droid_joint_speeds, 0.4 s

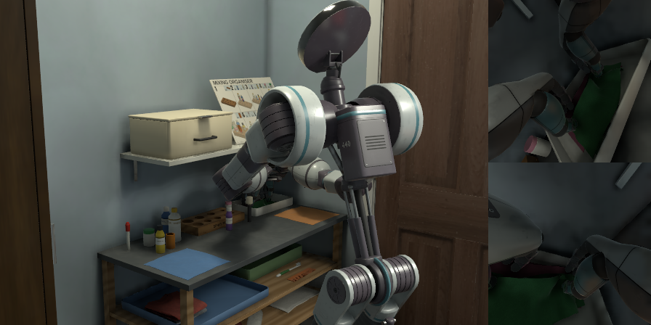R joints 63 18 -19 58 23 -52 8, 979 -293 42, 15 5 -99, 99 -2 15, 22, tips 21 37 153, 30 79 155, 6 79 154. L joints 76 -2 -66 52 10 -54 47, 928 -165 31, 22 10 -97, -96 22 -19, 22, tips 21 -37 153, 29 -79 154, 6 -79 154. Torso joints 511. Base. Camera -1296 1068 718, 86 -47 -19, -48 -88 0

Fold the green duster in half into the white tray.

[-0.06, 0.03, 0.05, 0.17, -0.02, -0.02, 0.08, 0.77, 0.000, -0.007, 0.000, 0.000, 0.007, 0.000, 0.000, 0.007, 0.000, -0.01, 0.05, -0.03, 0.17, -0.16, -0.09, 0.09, 0.71, 0.000, 0.009, 0.000, 0.000, -0.007, 0.000, 0.000, -0.011, 0.000, 0.000, 0.000, 0.000, 0.000]
